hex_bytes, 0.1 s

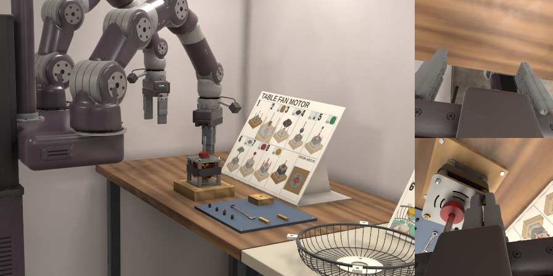R 11 380 1856, 0 100 0, 38 0 92, 7. L -161 321 2059, 0 100 0, 49 0 -87, 94. Base. Camera 493, 0 18 98, 100 -2 0

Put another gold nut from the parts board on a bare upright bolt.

8008008008027FEAC0FFD800800800800800800000800800800
